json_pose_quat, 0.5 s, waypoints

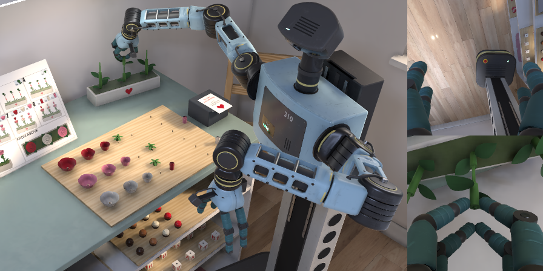R 258 -817 978, -2 -51 -86, 100 -8 3, 9, tips 19 -13 131, 19 12 131, -19 7 131, -19 -7 130. L 447 233 1110, 0 0 -100, 0 -100 0, 112, tips 19 66 131, 19 -66 131, -19 -66 131, -19 66 131. Base. Camera 960 917 2012, -43 -67 -61, -87 49 8
{"right": {"position": [0.258, -0.817, 0.978], "rotation": [0.189, 0.711, 0.652, -0.184], "gripper": 0.009, "thumb": [0.019, -0.013, 0.131], "index": [0.019, 0.012, 0.131], "middle": [-0.019, 0.007, 0.131], "ring": [-0.019, -0.007, 0.130]}, "left": {"position": [0.447, 0.233, 1.110], "rotation": [0.000, -1.000, 0.000, 0.001], "gripper": 0.112, "thumb": [0.019, 0.066, 0.131], "index": [0.019, -0.066, 0.131], "middle": [-0.019, -0.066, 0.131], "ring": [-0.019, 0.066, 0.131]}, "base": [0.000, 0.000, 0.000]}

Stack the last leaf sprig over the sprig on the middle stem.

{"right": {"position": [0.258, -0.818, 0.938], "rotation": [0.189, 0.708, 0.655, -0.183], "gripper": 0.000, "thumb": [0.019, -0.011, 0.130], "index": [0.019, 0.008, 0.129], "middle": [-0.019, 0.005, 0.129], "ring": [-0.019, -0.005, 0.129]}}
